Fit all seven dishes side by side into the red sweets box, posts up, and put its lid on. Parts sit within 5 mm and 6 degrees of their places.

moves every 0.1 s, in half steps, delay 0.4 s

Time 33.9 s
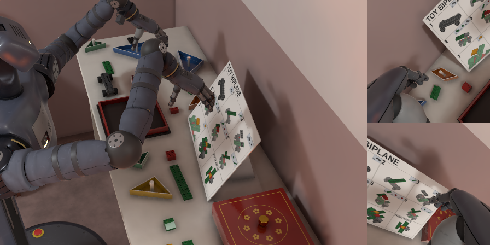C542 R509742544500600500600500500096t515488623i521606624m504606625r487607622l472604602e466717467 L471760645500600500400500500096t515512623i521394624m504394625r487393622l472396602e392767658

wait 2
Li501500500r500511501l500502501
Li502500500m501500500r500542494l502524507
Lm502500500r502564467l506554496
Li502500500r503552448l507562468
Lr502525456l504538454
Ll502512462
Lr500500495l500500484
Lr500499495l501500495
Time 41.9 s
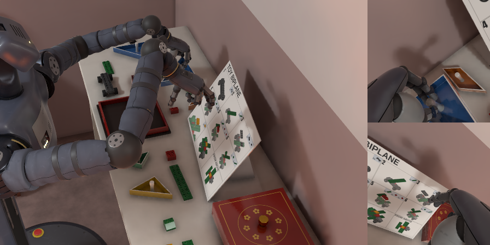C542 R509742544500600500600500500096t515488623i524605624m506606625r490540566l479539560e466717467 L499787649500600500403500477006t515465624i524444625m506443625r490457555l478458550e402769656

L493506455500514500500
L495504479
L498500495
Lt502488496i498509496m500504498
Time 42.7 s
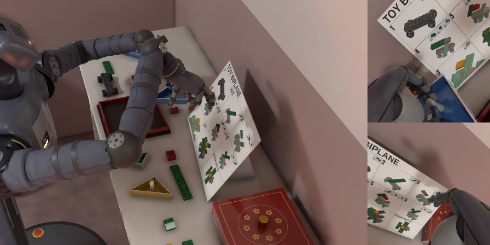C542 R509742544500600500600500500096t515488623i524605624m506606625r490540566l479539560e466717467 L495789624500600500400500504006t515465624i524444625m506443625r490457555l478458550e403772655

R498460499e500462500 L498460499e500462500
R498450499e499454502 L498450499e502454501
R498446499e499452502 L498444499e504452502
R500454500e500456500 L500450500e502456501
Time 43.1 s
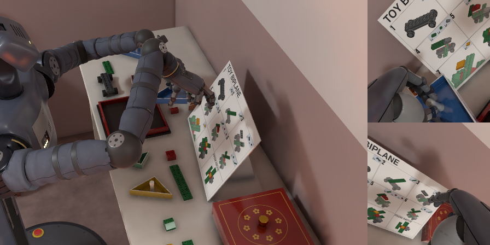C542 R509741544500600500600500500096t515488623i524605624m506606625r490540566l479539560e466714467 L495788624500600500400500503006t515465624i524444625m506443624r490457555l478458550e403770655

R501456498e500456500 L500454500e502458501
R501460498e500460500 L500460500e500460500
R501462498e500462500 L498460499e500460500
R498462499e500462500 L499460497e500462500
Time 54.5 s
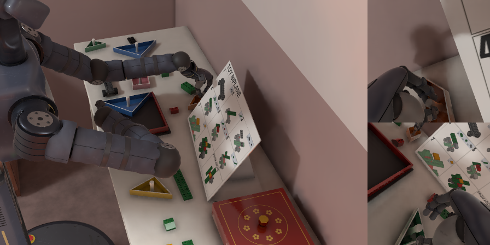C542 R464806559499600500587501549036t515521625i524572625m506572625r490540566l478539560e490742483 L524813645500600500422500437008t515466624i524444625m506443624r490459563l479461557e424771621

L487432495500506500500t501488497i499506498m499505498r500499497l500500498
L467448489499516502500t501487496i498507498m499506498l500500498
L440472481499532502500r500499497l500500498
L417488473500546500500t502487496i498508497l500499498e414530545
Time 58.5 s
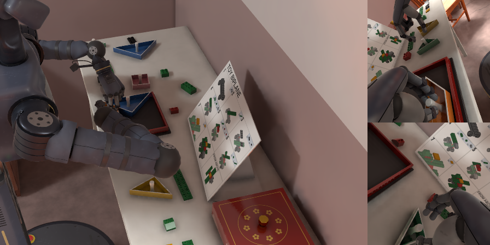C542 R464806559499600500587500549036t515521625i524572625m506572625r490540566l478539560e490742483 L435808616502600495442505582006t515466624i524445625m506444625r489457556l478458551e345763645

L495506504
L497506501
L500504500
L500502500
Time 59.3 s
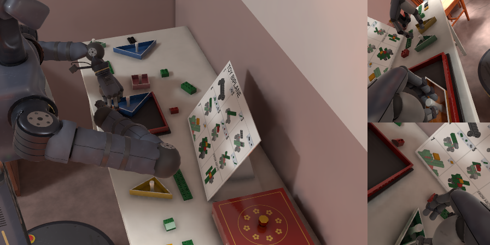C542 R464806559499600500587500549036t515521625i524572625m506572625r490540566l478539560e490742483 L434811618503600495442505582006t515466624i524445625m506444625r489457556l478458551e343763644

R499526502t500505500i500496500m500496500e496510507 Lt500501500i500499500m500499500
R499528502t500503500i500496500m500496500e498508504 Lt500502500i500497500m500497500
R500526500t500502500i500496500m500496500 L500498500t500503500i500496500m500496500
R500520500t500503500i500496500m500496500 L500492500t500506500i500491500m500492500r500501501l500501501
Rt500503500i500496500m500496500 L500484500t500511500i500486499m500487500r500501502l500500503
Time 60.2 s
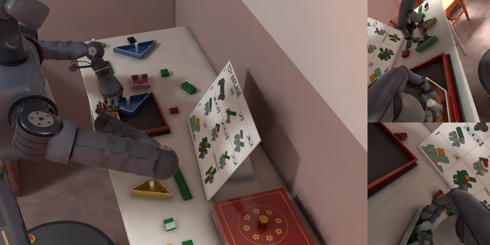C542 R464814559501600500587500549019t515529624i524563625m506564625r490540566l478539560e489746484 L434810618502600495442505582023t515473624i524435626m506435625r490458557l478459552e343762645

Rt500504500m500496500 L508490561499468502500r500501503l501500502
Rt499504500 L512498586501456503500r500500502
Rt500504499i499498499m500499499l501500499 L515500602501446503500
R500498500t501509497i498496498m500497498r500501498l501500497 L515500606501442503500r500499501l500500501
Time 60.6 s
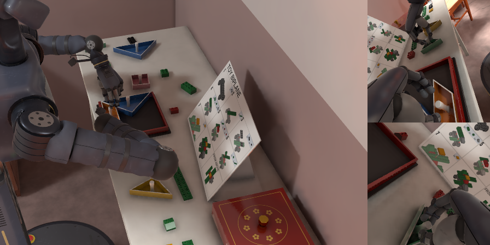C542 R464814559501600500587500549012t515532624i524559625m506560625r490540566l478539560e489746484 L434803620503600495439505579035t515478624i524428625m506428625r490460562l478461557e343760646

R500492500t502513495i498493497m500495497r500500497 L515500606501442503500r500499501
R500478500r500500497l501500497 L516500609501442503500
R501464498t501512496i499492498m500493498r500500497l501500497 L516498609501444503500r500499501
R500448500r500500497e512470499 L514498608501444503500
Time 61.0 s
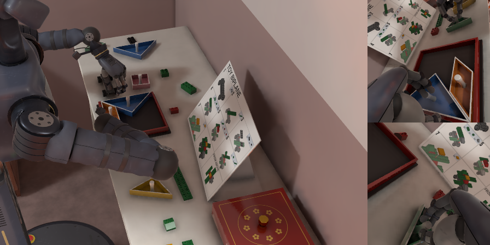C542 R464814559501600500587500549008t515534624i524557625m506558625r490540565l479539559e489746484 L437803642502600496413504548035t515478624i524428625m506428625r490461565l479461559e339759645

R499438502500498500500r500500497l500500498e512464502 L515500606503442504500
R496452512500490500500r500500497l500500498e508472507 L517500607504442502500
R493476526500480500500e505478512 L517500607504442502500
R486492547500464500500r500501497l500501498e504478522 L517500607502442501500
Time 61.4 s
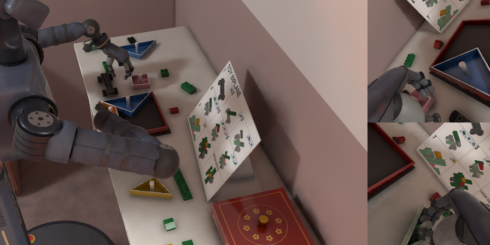C542 R464806559501600500587500548006t515535624i524556625m506557625r490540561l479539555e490742484 L441802665502600496400502508035t515478624i524428625m506428625r490460566l479461560e341759646

R480498566500450500500e504476530 L516500609502442501500
R476500578499440502500e502476535 L516500609503442504500
R477500581500438500500r500501499l500501499e500474538 L517498607503444504500
R476500582502436501500e498472542 L517500607504444502500
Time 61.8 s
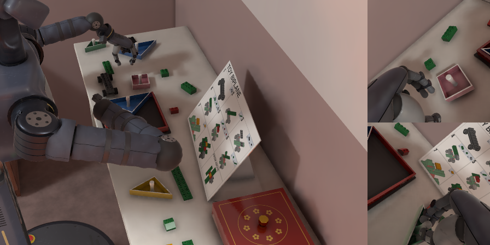C542 R463800563501600500582499558006t515535624i524556625m506557625r490540559l479539553e491738485 L444803686501600497405500470035t515478624i524428625m506428625r490460566l479461560e346759648

R476500582502436501500e496470545 L515504606504442502500
R476498582502436501500m499494496r499501499l500501499e491466554 L516510604504444502500
R476498582500436500500e485462565 L516514597504448502500
R478500579500438500500e479458573 L512514570504462502500
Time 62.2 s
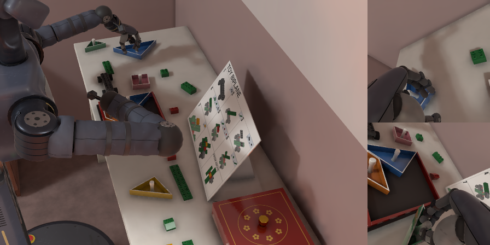C542 R457800582501600499544500590006t515535624i524556625m506557625r490541557l478541552e491731495 L447803712501600498429499429035t515478624i524428625m506428625r490460566l479461560e362760653

R477500576502442501500e475478566 L508508543504476502500
R479500568502448501500e475518550 L503504520503488499500
R482504558502454501500e475548539 L502500505
R489510537502468501500e479552525
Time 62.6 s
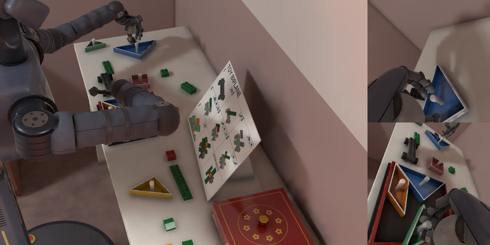C542 R452800600501600499498501600006t515535624i524556625m505556624r490542556l478542551e488722509 L450805732500600499460499409035t515478624i524428625m506428625r490460566l479461560e382759654

R495512518502484501500m500495498r500501500e488538509 L501498498502500501500
Re496522500
hold
hold
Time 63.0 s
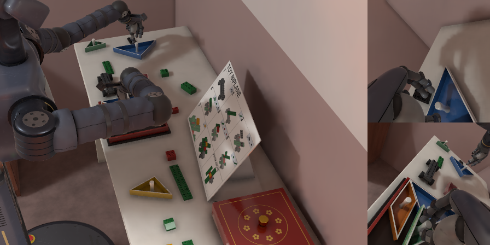C542 R448801611500600500468500595006t515535624i524556625m505556624r490542556l478542551e484726517 L451806735501600500465500406035t515478624i524428625m506428625r490460566l479461560e385758654

R498500499
hold
R500504500503504504500e500518491
R503508499507508508500e501540482
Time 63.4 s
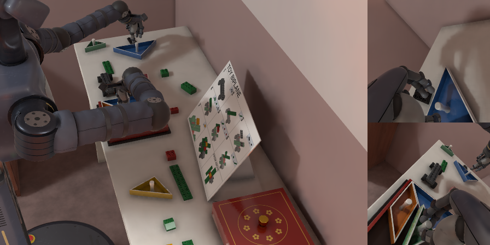C542 R448802613500600500464500593006t515535624i524556625m505557624r490543556l478542551e482732518 L451806735500600500465500406035t515478624i524428625m506428625r490460566l479461560e385758654

R504510497505508507500e500540479
R501510498e497528489
R500510500
R500512500
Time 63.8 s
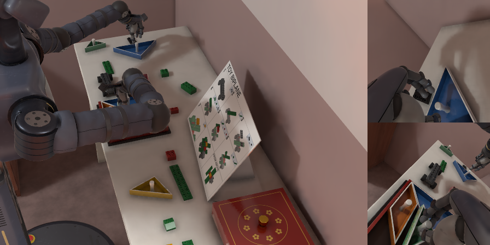C542 R448803613497600502467497594006t515535624i524556625m505557624r490543556l478542551e482736516 L451806735500600500465500406035t515478624i524428625m506428625r490460566l479461560e385758654

R500512500
R500510500e495516497
R500510500e495518497
R498510499e495518497
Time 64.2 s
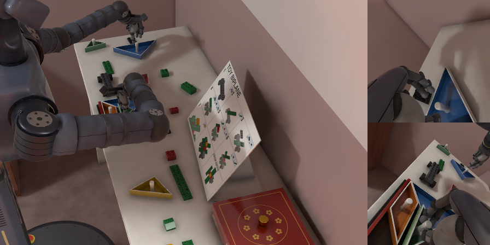C542 R448806613496600503468496595006t515535624i524556625m505557624r490543556l478542551e482740515 L451806735500600500465500406035t515478624i524428625m506428625r490460566l479461560e385758654

R496508503e494516499
R495508504e492516502
R494508506e491514504
R494506506e491514504
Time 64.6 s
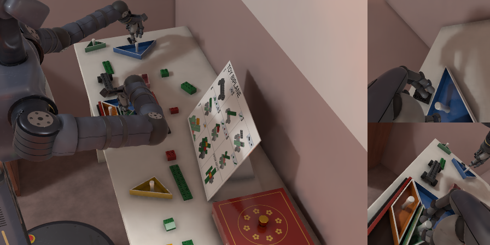C542 R448808613496600503468496595006t515535624i524556625m505557624r490543556l478542551e481744514 L451806735500600500465500406035t515478624i524428625m506428625r490460566l479461560e385758654

R493506505e491514504
R494508506e491514504
R495508504e492514502
R497506501e494516499
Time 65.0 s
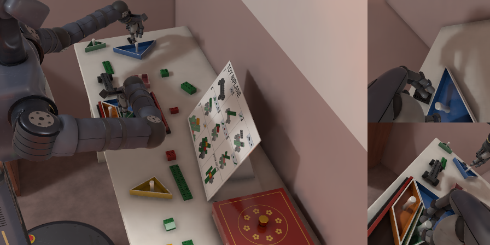C542 R447810614496600503468496595006t515535624i524556625m505557624r490543556l478542551e479747515 L451806735500600500465500406035t515478624i524428625m506428625r490460566l479461560e385758654

R501504498e495514497
R501502498e497506501
hold
hold
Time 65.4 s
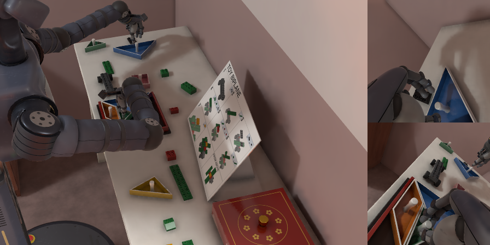C542 R446811615496600503468496595006t515535624i524556625m505557624r490543556l478542551e477750515 L451806735500600500465500406035t515478624i524428625m506428625r490460566l479461560e385758654

Ri498493497m500496499 L502502501t500499500m500501500
Rt501506499i499496499m500498500 L502508501t500495500i499504501m500505500
Rt500499500i500501500m500500499e495514497 L503518499
R500500500t500498500i500502500m500501500 L501526498499500502500t500495500i500504500m500505500
Rt500497500i500503500m500503500e493516496 L500530500t500496500i500506500m500505500
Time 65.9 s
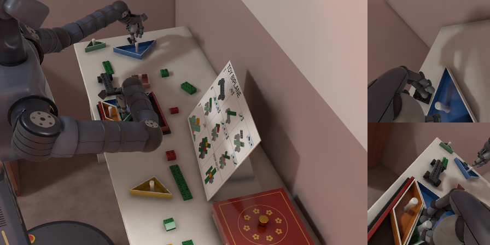C542 R446811615496600503468496595006t515535624i524556625m505557624r490543556l478542551e477751515 L451806735500600500465500406035t515478624i524428625m506428625r490460566l479461560e385758654

R500498500t500496500i500504500m500504500 L502526501t500496500i500506500m500505500
R501492498t500491500i500511500m500510500r500499502l500499502 L501520498t500496500i500505500m500505500
R500472500t500490500i500513500m500512500r500499504l500499503 L498510499t500496500i500506500m500505500
R499456497m501510501l501497504 Lt500496500i500506500m500505500
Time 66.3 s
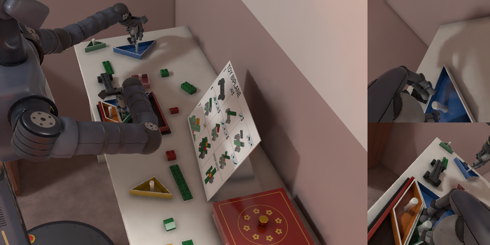C542 R446811615496600503468496595010t515533624i524558626m505558625r490543556l478542551e476753515 L451810735499600500465500406025t515473624i524432626m506433625r490460566l479461560e387759654

R503452486500508500500r500499507l501499505 Lt500496500i500505500m500505500
R512458470499518502500t500498500r500499505 Lt500495500
R522476443497534501500r500499505l500500503 Lt500497499i500502499m500501499
R529492422497548501500r500500502 Lt501492497i499505498m500503498r500500498l500500498
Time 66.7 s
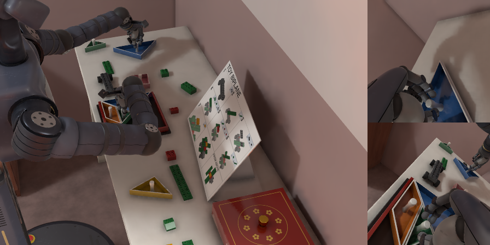C542 R446809615496600503468496595026t515526624i524567626m505567625r490542558l478541552e476753514 L451814735499600500465499406015t515469624i524438626m506439626r490460566l479461560e388760653

R532500408497556501500r500500502l500500502 Lt501487495i499507497m500506496r500500497l501500497
R534500404497558501500r500500501
R535500403496560500500l501500501 L500494500t501490497m500506498r500500497l501499497
R535500403496560500500 L500490500t501492498i499505499m500504499r500500497
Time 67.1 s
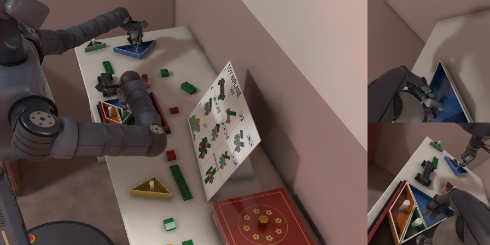C542 R449801606497600503486497599036t515522624i524572626m506572626r490540565l478539558e482751503 L451814735499600500465499406009t515466625i524443626m506442626r490460566l479461560e388760653

R535502403496560500500 L500476500l500500498
R535502403496560500500e490518431 L500462500r500500497l500500498
R535502403497560501500e487514436 L500440500t501491497m500505498l500500498
R533502402497560501500e485514440 L502428496t501489496i498506497m499506497r500499497l500499498
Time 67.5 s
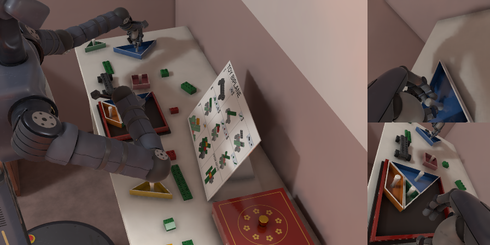C542 R457800586497600503530498595036t515522624i524572626m506572626r490540566l479539559e483758484 L451814735499600500465499406007t515465624i524444625m506443625r490460562l479460556e388760653

R533504402496560500500e488508443 L503432486500506500500t501488496i498507497l500499498
R535504403496560500500e492498448 L506448469500512500500t501487496m499506497r499499498
R534510404496560500500e486502447 L511472442500522500500r499499498l500499498
R534516404496560500500e479508446 L514490419498532499500
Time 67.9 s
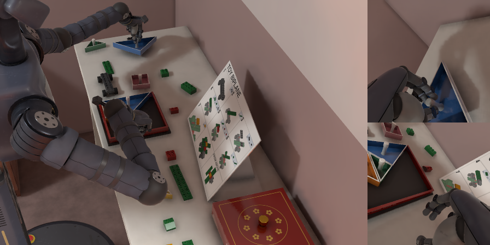C542 R465800565498600503568499573036t515522624i524572626m506572626r490540566l479539559e480761469 L451804735499600500465500406007t515465624i524444626m507443625r491460559l479460553e385757655

R533522406496558500500e478508445 L517498407498540499500r500499499
R532526412496554500500 L517498402500542500500
R523522433497540501500 L519498401500540500500
R514514458498526499500 L520500400498540499500
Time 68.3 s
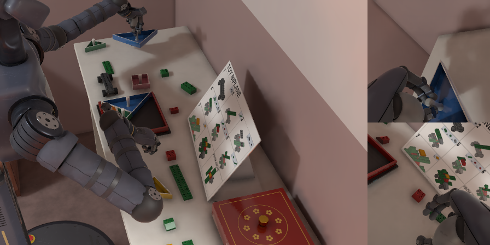C542 R472801544499600502593500536036t515522624i524572626m506572626r490540566l479539559e477762456 L453795726499600500453500412006t515465624i524444625m506443625r490458556l478458551e377758655

R506508481498512499500 L519500401498542499500
R503502495 L519500401497542501500
L519500401497540501500
R500500500 L519498401498540499500
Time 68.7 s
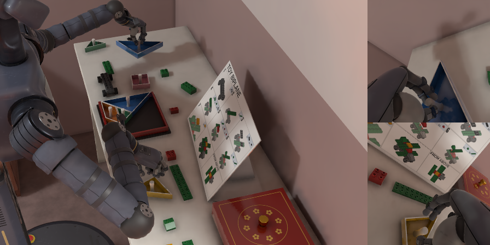C542 R478806527499600501600501502036t515522624i524572626m506572626r490540566l479539559e472763448 L457795705500600501429500429006t515465624i524444625m506443625r490458556l478458551e367761653

L519498401498542499500
L518498400500542500500
L518498400500540500500
L519498401498540499500
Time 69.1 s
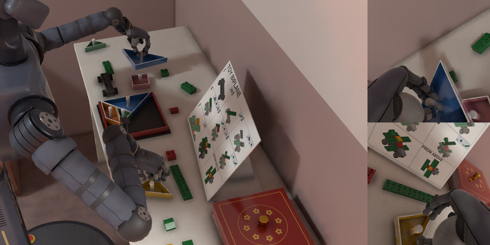C542 R478806526500600500600500499036t515522624i524572626m506572626r490540566l479539559e472763447 L461795683499600500411499454006t515465624i524444625m506443625r490458556l478458551e363762651

L519500401498540499500e518516492
L519500401498540499500
L519500401498540499500
L518500403500540500500
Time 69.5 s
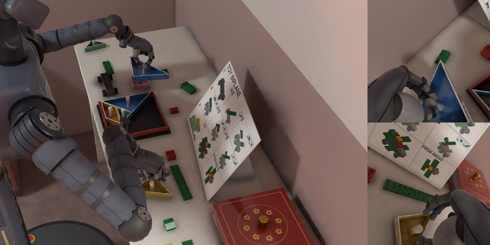C542 R478806526500600500600500499036t515522624i524572626m506572626r490540566l479539559e472763447 L464795664499600501402500479006t515465624i524444625m506443625r490458556l478458551e363763651

L518512405499540502500
L516524411497536501500
L513526434498528499500
L509520459498518499500
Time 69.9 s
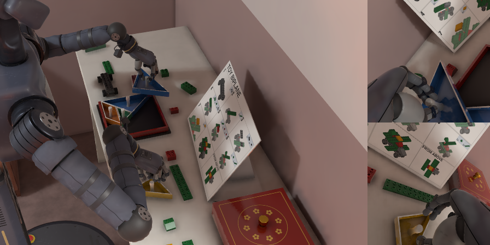C542 R478806526500600500600500499036t515522624i524572626m506572626r490540566l479539559e472763447 L469796640500600500401500513006t515465624i524444625m506443625r490458556l478458551e369767649

L503510481500508500500
hold
L498498499
hold
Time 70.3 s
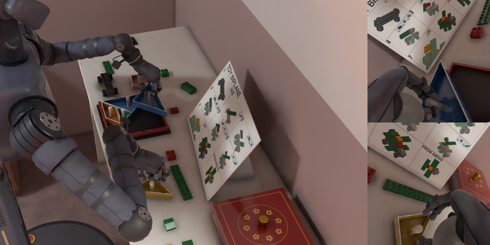C542 R478806526500600500600500499036t515522624i524572626m506572626r490540566l479539559e472763447 L472800624500600500407500537006t515465624i524444625m506443625r490458556l478458551e375771646

L500500500498500499500
L497502501497500496500
L495506502498498492500
L493510501496498491500
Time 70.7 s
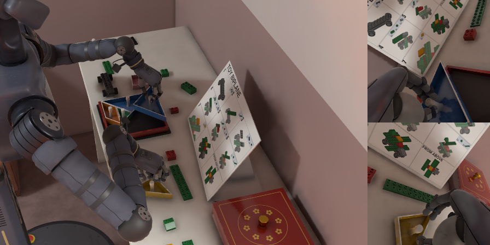C542 R478806526500600500600500499036t515522624i524572626m506572626r490540566l479539559e472763447 L472801622499600500408499539006t515465624i524444625m506443625r490458556l478458551e375771646

L495510502496500491500
L496510503
L497510501499500497500
L500510500
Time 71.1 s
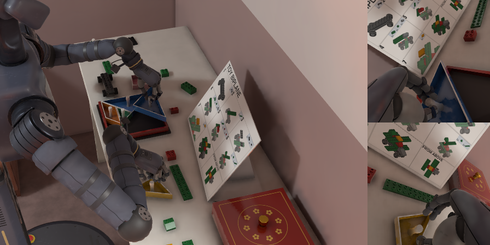C542 R478807526500600500600500499036t515522624i524572626m506572626r490540566l479539559e472763447 L472802622502600499408503538006t515465624i524444625m506443625r490458556l478458551e373771645

L498508499
L493504501
L495504502
L497508501
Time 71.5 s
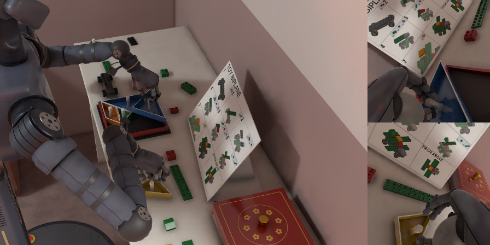C542 R478806526500600500600500499036t515522624i524572626m506572626r490540566l479539559e472763447 L471805623507600497408508538006t515465624i524444625m506443625r490458556l478458551e369772645

L500510500
L500510500
L500510500
L500510500
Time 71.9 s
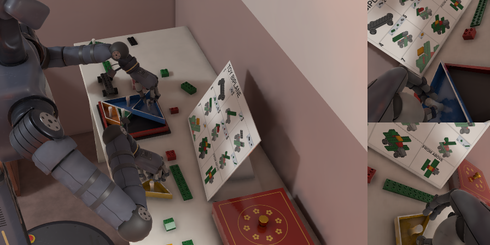C542 R478806526500600500600500499036t515522624i524572626m506572626r490540566l479539559e472763447 L470806623507600497408508538006t515465624i524444625m506443625r490458556l478458551e368772644

L502510501503500504500
L504508500502500505500
L505508498502500505500
L503506499
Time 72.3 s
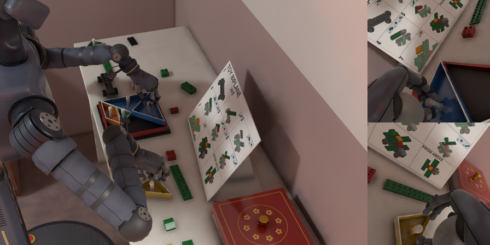C542 R478806526500600500600500499036t515522624i524572626m506572626r490540566l479539559e472763447 L470809623507600497408508538006t515465624i524444625m506443625r490458556l478458551e367773644

L500504500
L500502500
hold
Li498508497r500499500
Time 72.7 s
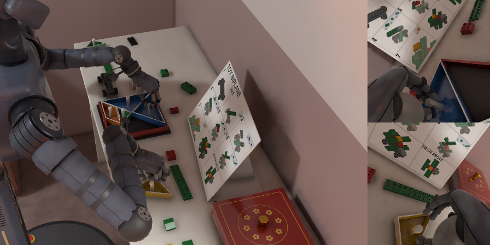C542 R478806526500600500600500499036t515522624i524572626m506572626r490540566l479539559e472763447 L471811623504600498408504538006t515465624i524444625m506443625r490458556l478458551e370773643

hold
Lt501491497i499506498m500504498
Lt500498499i500502499m500501499r500501500
Lt500501500i500499500m500499500
Lt500502500i500497500m500498500
L498498499t500503500i500496500m500496500
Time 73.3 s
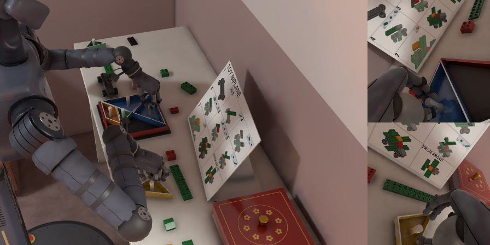C542 R478806526500600500600500499036t515522624i524572626m506572626r490540566l479539559e472763447 L471812623504600498408504538009t515466624i524442625m506442625r490458556l478458551e370774643

L498496499t500504500i500495500m500495500
L500490500t500512500i500487500m500486500r500502503l500501503
L500472500t500510500m500489500r500501506
L498456504r500501505l501502506
L496452516500498500500m501498500l500501503
L493458535502496501500r500500502e496482516
L486476563502492501500i499500500r500500502l500500502e484478516
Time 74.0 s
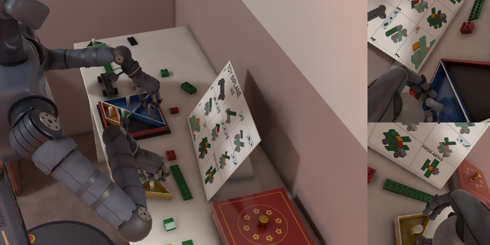C542 R478806526500600500600500499036t515522624i524572626m506572626r490540566l479539559e472763447 L471810623504600498408504538026t515474624i524433625m506433625r490459558l478459552e370773644

L479492589501490503500e472472519
L475500600499490502500r500500502
L473502604501488503500r500500502l500500502
L473508604501488503500r500500502
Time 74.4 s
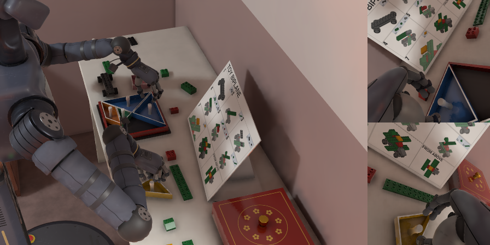C542 R478806526500600500600500499036t515522624i524572626m506572626r490540566l479539559e472763447 L470801628503600499407504536035t515478624i524428625m506428625r490460562l478460556e369768648

L474514602501488503500
L475520600504488502500l501501501
L479522593504490502500r500500501
L483518568501492503500
